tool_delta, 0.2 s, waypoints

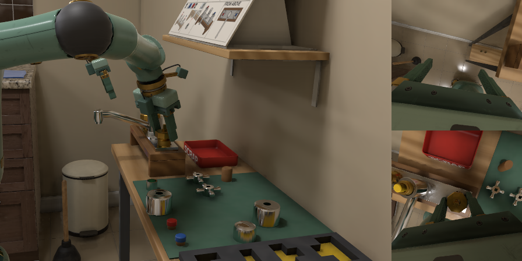R -64 291 1064, 23 94 26, 74 0 -67, 45. L -278 266 1476, 33 94 10, 30 0 -96, 110. Base. Camera 385, 1 25 97, 100 -4 0

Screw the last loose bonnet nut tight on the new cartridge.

R499500500479499556490 L500500500 B500500500
